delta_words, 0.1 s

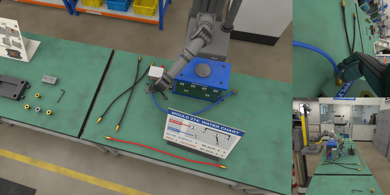R -35 1216 586, 24 89 38, -96 27 -2, 7, tips 16 29 104, 20 50 107, 7 48 106. Base. Camera 1268, -6 91 41, 100 7 0

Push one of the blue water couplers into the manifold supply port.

R right 1 down 4 away 6 tipaway 1 close 7t502533482i495469485m497486493 B500500500
